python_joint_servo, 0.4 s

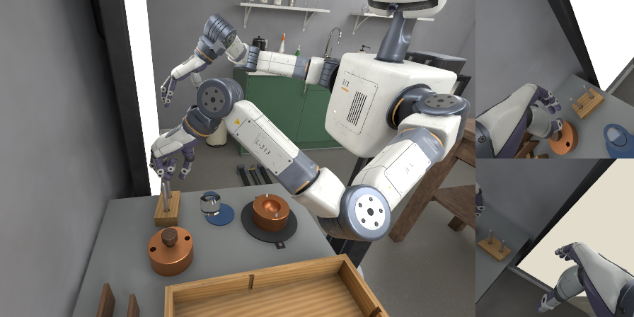R joints 92 29 -71 91 -120 91 -124, 636 -104 272, 0 0 -100, 100 0 0, 96, tips 15 -12 123, 21 106 124, 4 106 125, -13 107 122, -28 104 102. L joints 66 26 -40 85 47 -88 19, 676 157 193, -1 0 -100, -96 29 1, 14, tips 15 -32 124, 24 -61 124, 6 -63 124, -10 -40 66, -21 -39 59. Torso joints 677. Camera 655 618 529, -22 -81 -54, -97 22 7
right.servo_j([1.612, 0.515, -1.239, 1.590, -2.088, 1.584, -2.159])
right.gripper.move(0.096)
right.move_thumb(0.015, -0.012, 0.123)
right.move_index(0.021, 0.106, 0.124)
right.move_middle(0.004, 0.106, 0.125)
right.move_ring(-0.013, 0.107, 0.122)
right.move_little(-0.028, 0.104, 0.102)
left.servo_j([1.147, 0.459, -0.702, 1.481, 0.816, -1.544, 0.333])
left.gripper.move(0.014)
left.move_thumb(0.015, -0.032, 0.124)
left.move_index(0.024, -0.061, 0.124)
left.move_middle(0.006, -0.063, 0.124)
left.move_ring(-0.010, -0.040, 0.066)
left.move_little(-0.021, -0.039, 0.059)
torso.move(0.677)

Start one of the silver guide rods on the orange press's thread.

right.servo_j([1.613, 0.514, -1.239, 1.590, -2.088, 1.585, -2.158])
left.servo_j([1.150, 0.340, -0.752, 1.306, 0.772, -1.416, 0.264])
left.gripper.move(0.018)
left.move_thumb(0.015, -0.030, 0.124)
left.move_index(0.023, -0.063, 0.125)
left.move_middle(0.006, -0.063, 0.125)
